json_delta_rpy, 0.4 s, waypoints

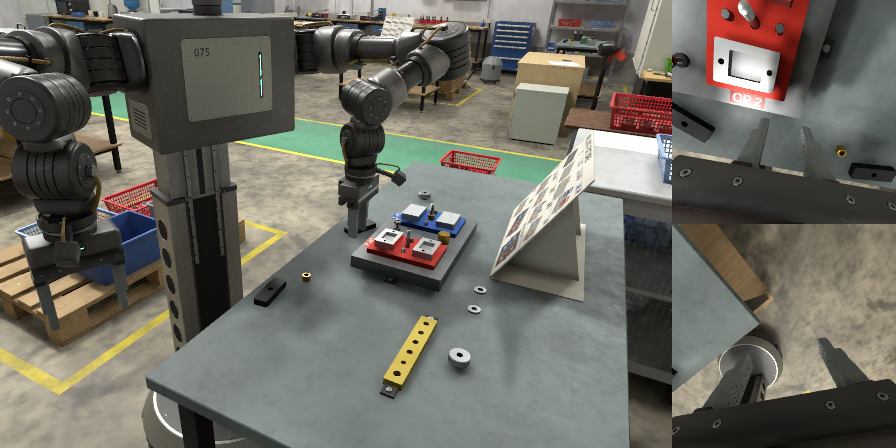R 459 -430 1002, 1 0 -100, -5 -100 0, 80. L 411 143 938, 0 0 -100, 37 -93 0, 36. Base. Camera 1114 -541 1422, -68 59 -44, 65 76 3

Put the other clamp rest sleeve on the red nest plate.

{"right": {"position": {"x": -0.1, "y": 0.1, "z": 0.1}}, "left": {"position": {"x": -6.8, "y": -137.8, "z": -35.1}, "rotation": {"roll": -0.2, "pitch": -0.1, "yaw": 0.0}}}
